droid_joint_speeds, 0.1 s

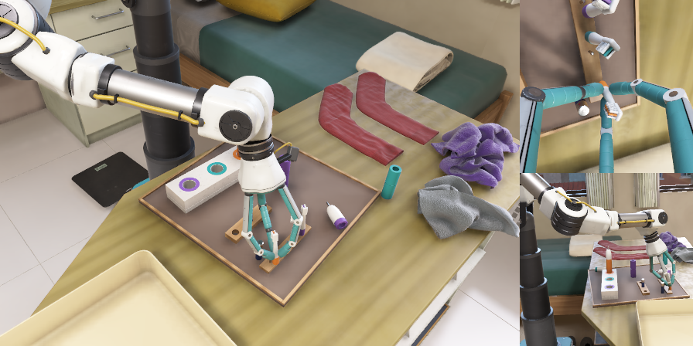R joints 47 33 -62 75 -139 68 -111, 639 -174 47, 34 -4 -94, 81 -49 32, 8, tips 0 -10 199, 9 5 199, -8 5 199. Torso joints 534. Camera 961 -552 690, -52 53 -67, 69 73 4

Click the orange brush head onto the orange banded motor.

[0.04, 0.13, 0.07, 0.43, 0.06, 0.30, 0.06, 1.00, 0.000, 0.013, -0.003, -0.018, -0.009, -0.004, 0.012, -0.010, -0.005, -0.001]
